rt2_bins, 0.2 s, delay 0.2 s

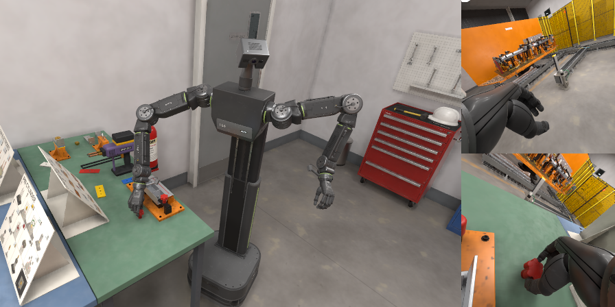R 498 -288 37, 0 -1 -100, 92 40 0, 19, tips 13 17 104, 13 60 105, 5 36 62, -8 34 55, -18 33 50. L 189 481 223, 37 -16 -91, -76 -61 -20, 18, tips 12 -24 105, 17 -55 105, 3 -54 105, -10 -55 102, -23 -56 92. Base. Camera 1304 507 1009, -80 -35 -49, -44 89 10

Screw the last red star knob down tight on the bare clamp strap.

0 128 128 128 128 128 128 246 129 133 127 129 123 127 128 128 126 128 128 125 128 128 127 128 128 128 128 128 128 197 128 128 128 128 128 128 128 128 128 128 128 128 128 128 128 128 128 128
